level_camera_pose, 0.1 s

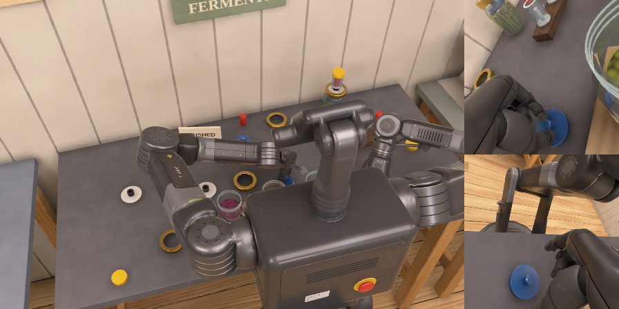R 367 1083 778, 0 100 0, -41 0 -91, 72, tips 15 -12 123, 15 106 124, 6 43 75, -10 40 66, -21 39 59. L 117 1105 883, -1 100 0, -52 -1 -85, 6, tips 15 -31 125, 16 -59 126, 6 -44 74, -10 -40 66, -21 -40 59. Base. Camera 1134, -4 75 66, 100 5 0
R592771445500600500459500409072t500500500i500500500m500500500r500500500l500500500 L529776471499600500448499415006t500500500i500500500m500500500r500500500l500500500 B500500500

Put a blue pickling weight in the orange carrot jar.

R592771445499600500459500409072i500499500r500501500 L529776471499600500448499415000t501492497i502512496m500500498r500500498l500500498
